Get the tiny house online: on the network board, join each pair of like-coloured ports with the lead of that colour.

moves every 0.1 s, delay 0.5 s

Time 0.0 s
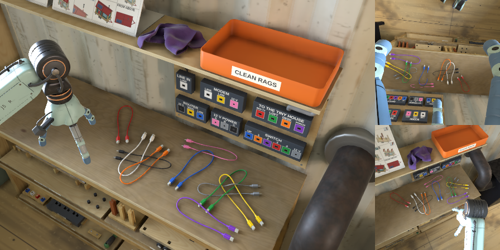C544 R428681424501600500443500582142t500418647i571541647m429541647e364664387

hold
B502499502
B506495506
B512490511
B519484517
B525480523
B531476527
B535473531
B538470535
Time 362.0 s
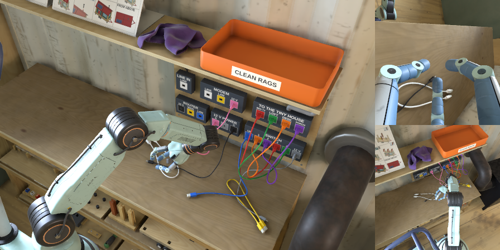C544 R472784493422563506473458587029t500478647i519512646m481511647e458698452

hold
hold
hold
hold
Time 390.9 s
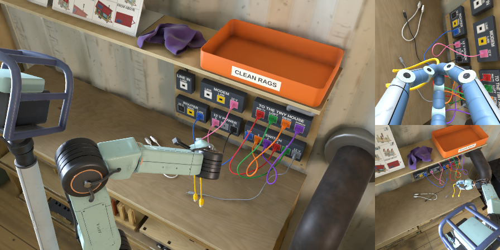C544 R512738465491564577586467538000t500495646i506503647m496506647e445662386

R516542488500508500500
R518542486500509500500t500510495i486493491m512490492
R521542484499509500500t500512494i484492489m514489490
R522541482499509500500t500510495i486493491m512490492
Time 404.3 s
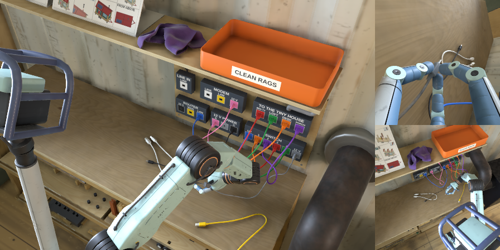C544 R510801485421553532507456590010t500485645i510506644m489507645e510705430

R494466507506524498500
R493465511507524498500
R492466518507525498500m502496499
R496480532505524500500m503496498
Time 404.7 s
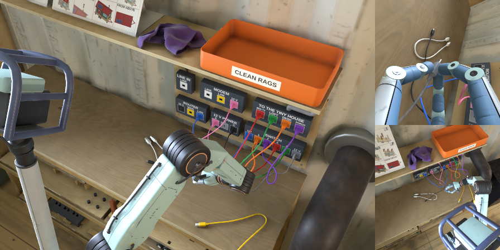C544 R509785488438546564538447575009t500485645i509505644m490508645e501689420

R501495545503524503500
R508505552501524505500t500504499i498499499m504495497
R514509552500525506500t500505498i497498498m505494497
R521513544498525508500t500506498i496498498m506494496
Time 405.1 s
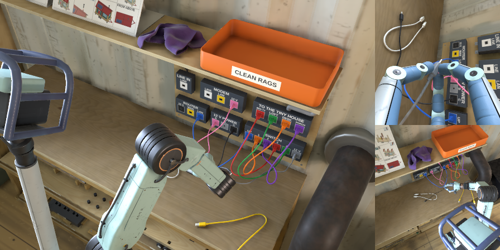C544 R507769492468539586561439551009t500485645i509505644m490508645e484675411

R525518534497524509500t500507497i496498498m507493496
R527527521496523510500i496498498m508492495
R528535512494522512500t500508496i496498498m508492495
R530535510495521512500
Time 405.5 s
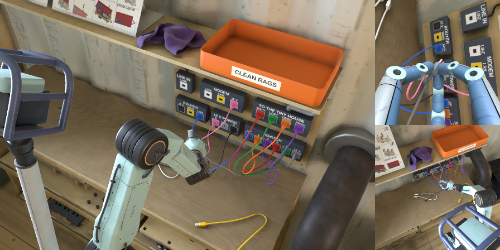C544 R509764509500534594577440522008t500485646i508505644m490508645e475672413

R532530512497519510500
R529519520499514507500
R524507527501509504500
R517502526
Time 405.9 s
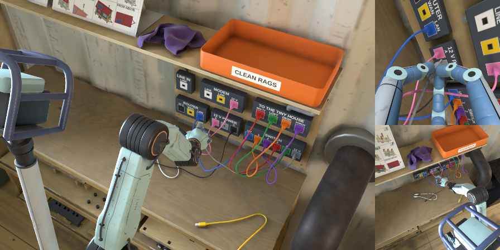C544 R520772524527540587587451495005t500486646i505503642m491508645e476678425

R511500520
R506499511t500507497i499499500m507493496
Rt500505498i501500501m505494497
hold
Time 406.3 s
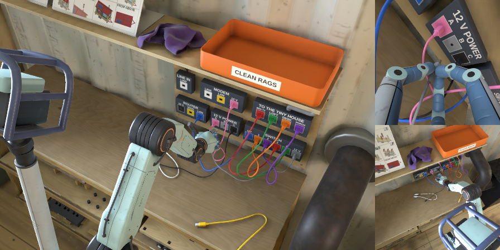C544 R533785529542550576590465474004t500486645i504503642m491508645e480686434

R500500500
Rt500506498
R501500502500501500500
R502498506501502500500
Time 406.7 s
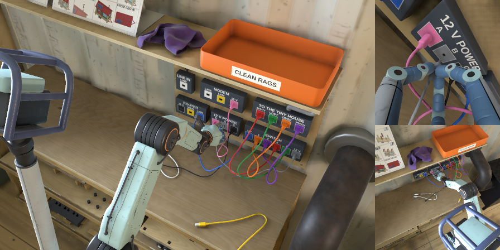C544 R538785537544550575589466470004t500486645i504503642m491508645e482691439

R502498508502503499500
R502500506
R502501503
R502501501
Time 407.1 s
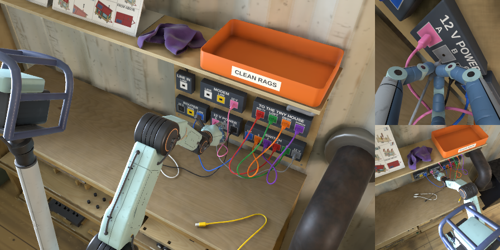C544 R538785537544550575589466470005t500486646i505503642m491508645e482691439

R502501501
hold
R501501501
R502501501
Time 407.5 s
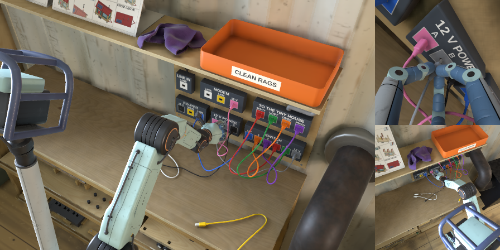C544 R539785540547548574588466466005t500487646i505503643m491508645e482692441

R502501502
Rt500507497i498499499m507493496
R501500503t500508496i496498498m508492495
Rt500509495i495498497m510491494
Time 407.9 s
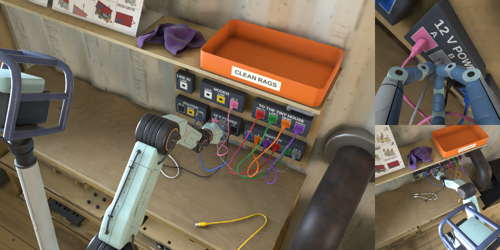C544 R540785540547548574588466467005t500487646i505503643m491508645e482693441

Rt500509496
R502500502
hold
R501500502
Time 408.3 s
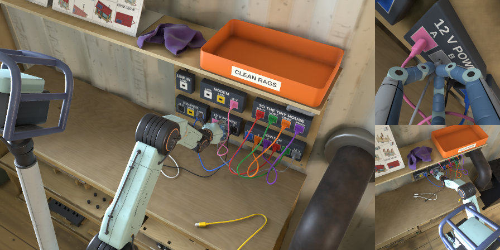C544 R540785541547548574588466467005t500487646i505503643m491508645e483693441

hold
Rt500510495i494496496m512490492
R501500502501500500500t500511495i493496496m513489492
hold
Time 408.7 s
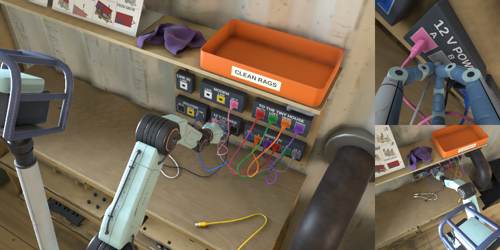C544 R540785541547548574588466467004t500487646i504503642m491508645e483693441

R501500502501499500500
hold
R503501502
hold
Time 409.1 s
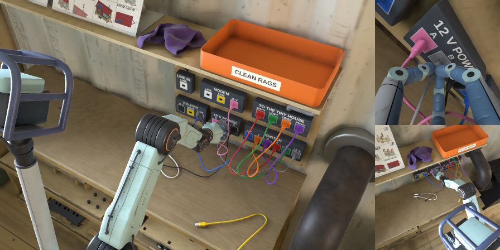C544 R540785541547548574588466467004t500487646i504502642m491508645e483693441

R503502502
R502503503
hold
R500501504
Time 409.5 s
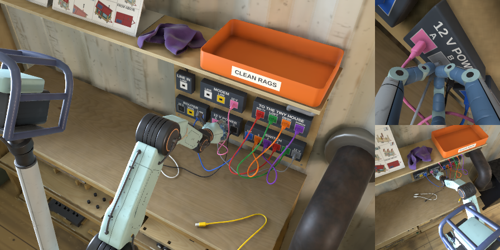C544 R540785541546547575588466467003t500488646i503502642m491508646e483693441

R500500504
hold
R502500503
R503501503
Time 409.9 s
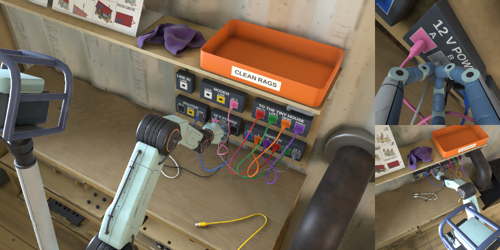C544 R540785541546547575588466467003t500488646i503502642m491509646e483693441

hold
hold
Rm514489491
R501501502t500508496i498498498m510491493
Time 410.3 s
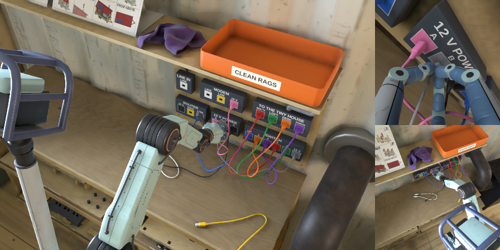C544 R540785541546547575588466467003t500488646i503502642m491509646e483693442

Rt500500499i506503502m501496498
R501501502501500499500t500494500i512507504m494500500
R500503500506500496500t500493501i514508505m493501501
R498506497512500493500t500494501i509505503m493501501
R496508494515499491500t500497501m494501501
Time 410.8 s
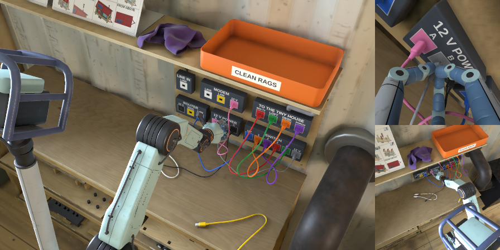C544 R540785541546547575588466467003t500488646i503502642m491509646e483693442

R495507492516499491500m496501501
R495507492516499491500
R496507493515500491500
R497505496509500494500
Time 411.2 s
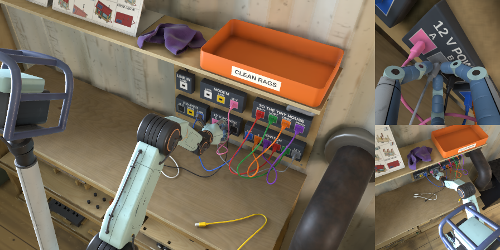C544 R540786541548541578587465465018t500482646i514508646m486509646e483694442

Rm499500500
hold
hold
Rt500505500i497498501m504498500
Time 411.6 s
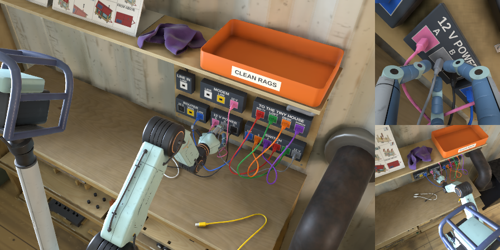C544 R538788539550516585583463458023t500480647i516509646m482510647e486701447

Rm505497500
R500501500t500505500i496498500m505497500
Rt500505500i495497500m505497500
Rt500505500i495497500m505497500
Rt500505500i495497500m505497500
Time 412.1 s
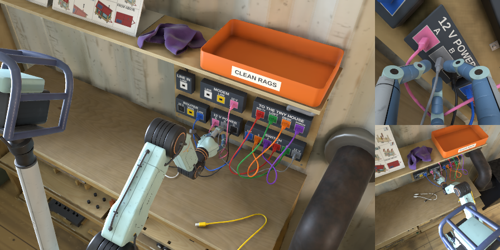C544 R538788538551509586581462456023t500480647i516509646m482510647e487705450

Rt500505500i495497500m506497500
Rt500505500i499499499m504498499
Rt500502499i496498498
Rt500512493i484491490m516491490
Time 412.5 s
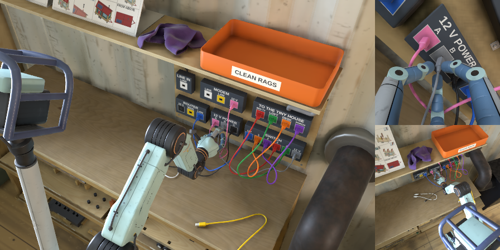C544 R538788538551509586581462456012t500486647i512507647m487507647e487706450

Rt500520487i473485481m527484480
Rt500526483i468482473m533481472
Rt500527481i467481471m534481470
R500502501t500526482
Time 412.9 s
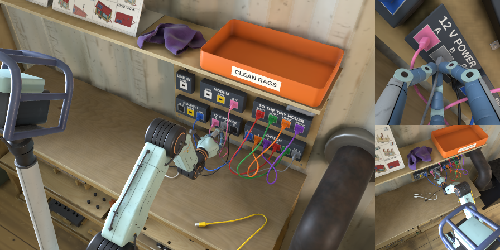C544 R537788538551509586581462456004t500491648i509505648m491505648e487706450

hold
hold
hold
R501500501
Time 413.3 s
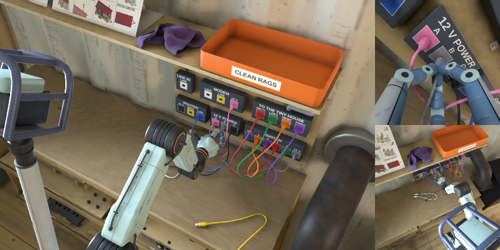C544 R538788538551509586581462456001t500492647i507504647m492504647e487705450

R501499502
R501498503
R502498504
R503498506
R504499507
R504499509
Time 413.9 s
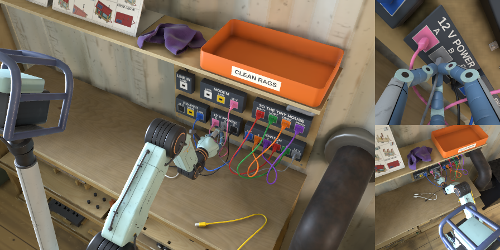C544 R538788538551509586581462455001t500493647i507504647m492505647e487705450

R505500509
R505500509
R506501511
R507501513
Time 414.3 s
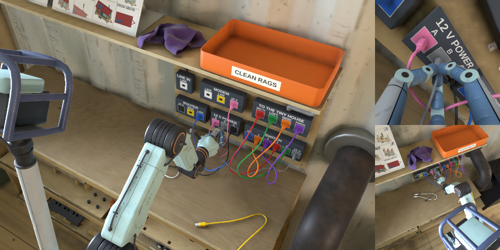C544 R538787538551509585581462455000t500493646i507504647m492505647e487705449

R508501514
R509501515
hold
hold
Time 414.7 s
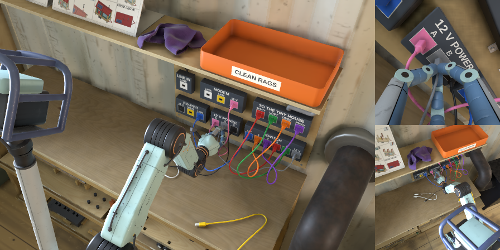C544 R538787539551509585581462455000t500493646i507503647m492505647e487705449

hold
hold
hold
hold
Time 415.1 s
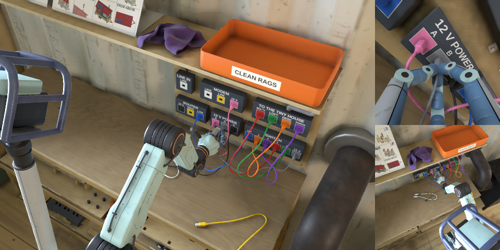C544 R538787539551510585581462455000t500493646i507503647m492505647e487706450

hold
R505501508t500524484i469483473m532481473
R501501502t500513490i481490484m520488484
R500501500500500500500t500495498i500501496m501499496
R499501497t500485501i512508500m489506500
R494498489t500484501i513509501m488508500
R490495479t500485502i513508502m487508501
R488495469500497500500t500494501i505503501m491505501
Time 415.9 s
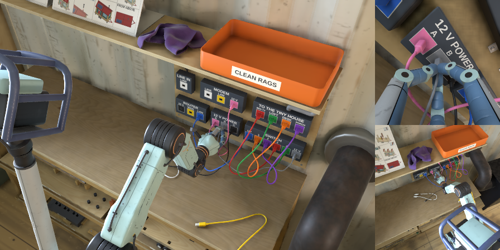C544 R538787539551510585581462455000t500493646i507503647m492505647e487705449

R489496462499494499500t500500501m496502500
R492497458498487497500t500503500m499501501
R495499459496480496500
R498502462495476497500m501499500
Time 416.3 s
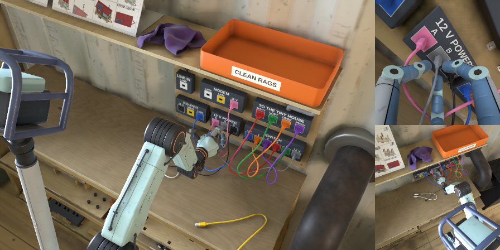C544 R537786536551510585581462455024t500479646i517510646m484510646e487704449

R500503466496474497500m502498500
R501503469496474496500
R502503469495474496500
R503504470495473496500m501500500
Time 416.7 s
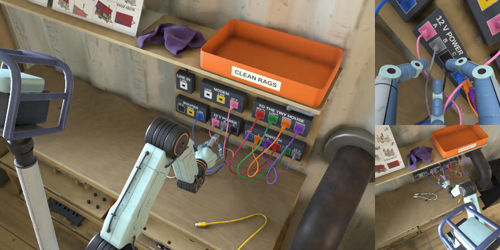C544 R532785519539511591585459468032t500477647i520511647m478513647e489697441

R504505471495472495500
R505505472495472495500
R505505473495473496500
R504506475494473496500
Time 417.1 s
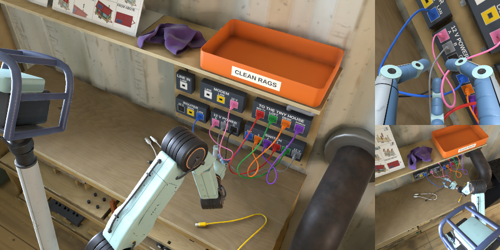C544 R531786505505516599588453504030t500477647i520511647m480511647e502695429

R504506475494473495500
R505506475495473495500
R505507475495473496500
R504507475495473496500
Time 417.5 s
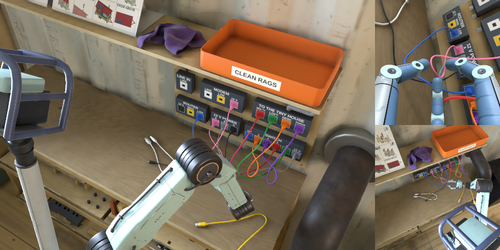C544 R531789492467524591575449541029t500477647i520511647m480511647e511697419

R503507475495474496500
R503508474495473496500
R503509474495473496500
R503511472495474496500
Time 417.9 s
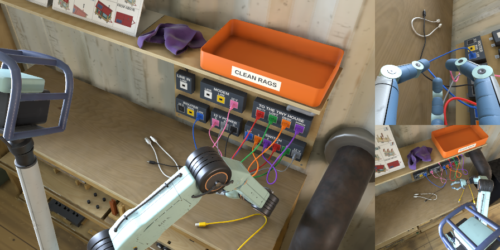C544 R532792480437535569549449571029t500477647i520511647m480511647e518704417

R502513470495473495500
R499516469495474496500
R497519470496478497500
R494521475498485498500
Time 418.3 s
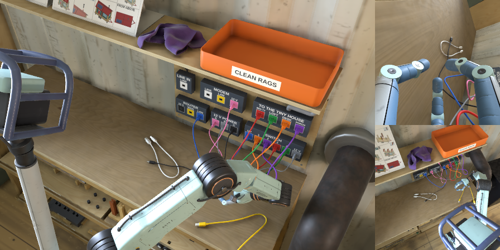C544 R533795467418544536514453587029t500477647i520511647m480511647e523712419

R492520483499493499500
R494513492
hold
hold
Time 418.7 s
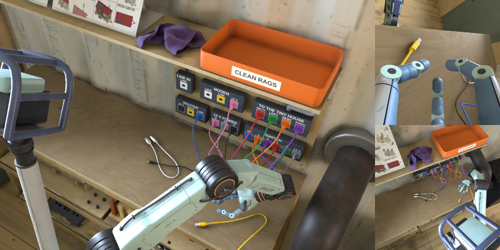C544 R533802453414550500477461589029t500477647i520511647m480511647e524719422

hold
hold
R490507502500499499500
R480515504
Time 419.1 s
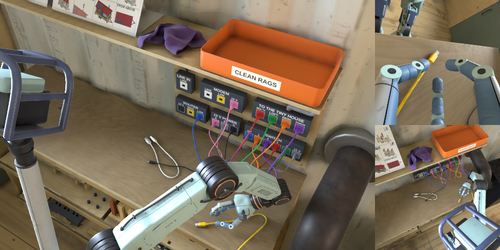C544 R531808446415551491468462587029t500477647i520511647m480511647e525721423

R474518502
R475517499
R483514498
R493510499
R498506499
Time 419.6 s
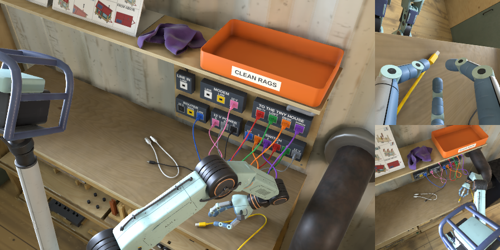C544 R528811447415552490467463587029t500477647i520511647m480511647e524721424

Rm498499500
Rt500499500m496498501
Rt500498500m495498501
Rt500505500i495497500m502495501
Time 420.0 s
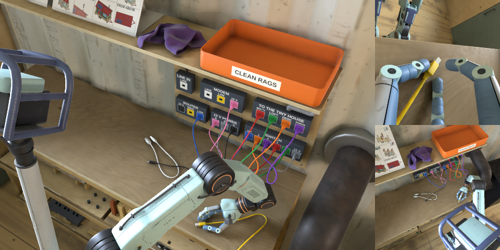C544 R520817447415552490467462587029t500477647i520511647m481512647e522720427

R499500499t500511500i490494500m508492500
R498500497i490494500
Rt500503499i495497498m504495498
Rt500505497i492496495m508494495
R500501500t500504497i496498496m506495495
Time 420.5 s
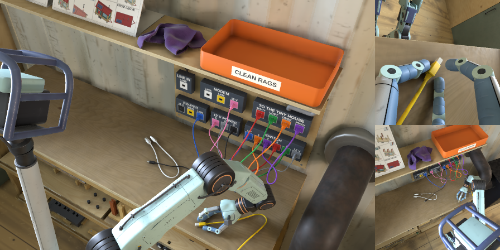C544 R520818447415552491467462587028t500478646i520511647m483513646e522720427

R500502500t500505498i497499499m504496498
hold
R500500500i500500501
R500497500t500503499m504495498
